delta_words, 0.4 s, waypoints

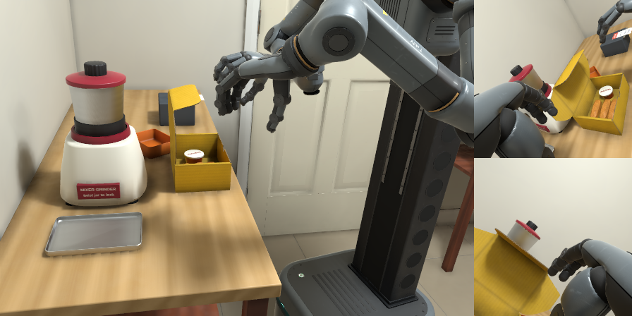R 4 271 999, -64 74 -18, -71 -67 -21, 70, tips 17 3 124, 27 87 125, 6 91 125, -16 90 121. L 40 235 703, -16 97 16, 83 22 -51, 68, tips 16 -6 123, 28 -91 125, 6 -91 125, -16 -90 121. Base. Camera 462, 2 42 91, 100 -5 0

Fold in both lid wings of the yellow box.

R left 68 up 3 away 40 tipaway 1 ccw 7 tipright 6 close 10t500505500i500499500m500494500r501496500 L left 92 down 23 away 7 tipaway 4 ccw 15 tipleft 6 close 9t500496500i500504500m500505500r500504500 B500500500
